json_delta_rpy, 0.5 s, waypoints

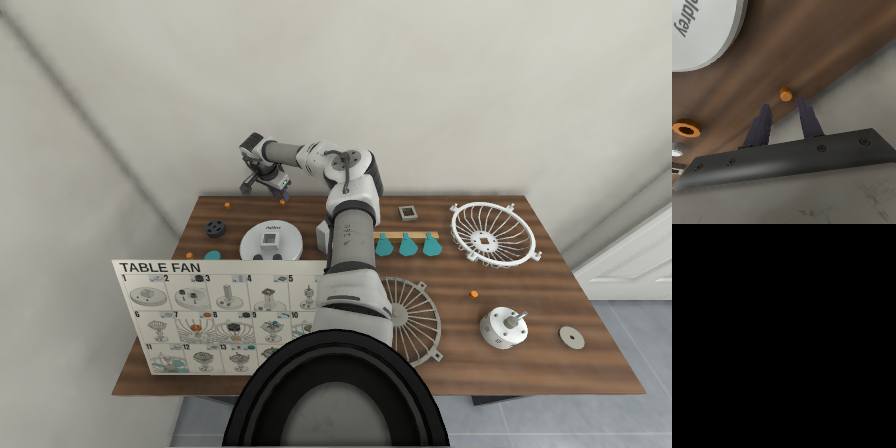R 885 189 53, 19 -11 -98, 52 86 0, 36. Base. Head 0 52. Camera 246 0 700, 62 0 -78, 0 -100 0

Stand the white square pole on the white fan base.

{"arm": {"position": {"x": 5.9, "y": 2.8, "z": -35.6}, "rotation": {"roll": -0.1, "pitch": -0.4, "yaw": 0.1}}, "base": {"forward": 0.1, "left": 0.1, "turn_left": 0.0}, "head": {"pan": -0.1, "tilt": -0.1}}
